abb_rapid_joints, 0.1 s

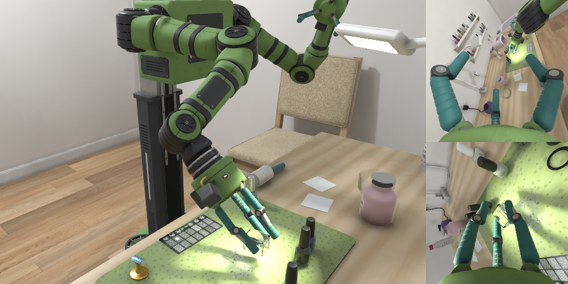R joints 86 -16 112 95 -35 -75 103, 596 -380 61, 72 11 -69, -21 -91 -37, 34. L joints 41 36 -3 122 -78 73 -28, 443 91 393, 27 -95 -16, -95 -24 -20, 102. Torso joints 652. Camera 855 -799 433, -61 69 -38, 75 66 -1
T_ROB_R: MoveAbsJ [86.1,-15.6,112.3,95.3,-34.8,-75.0,102.8], vmax, fine, tool0;
T_ROB_R: g_MoveTo 34.5;
T_ROB_L: MoveAbsJ [41.2,36.2,-2.9,121.8,-78.1,73.0,-27.8], vmax, fine, tool0;
T_ROB_L: g_MoveTo 102.0;
Set_torso [652.1];

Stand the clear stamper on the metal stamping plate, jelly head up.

T_ROB_R: MoveAbsJ [91.3,-13.3,119.2,95.7,-38.4,-71.5,97.6], vmax, fine, tool0;
T_ROB_R: g_MoveTo 29.3;
T_ROB_L: MoveAbsJ [41.0,36.2,-2.8,121.8,-78.1,73.0,-28.0], vmax, fine, tool0;
Set_torso [653.0];
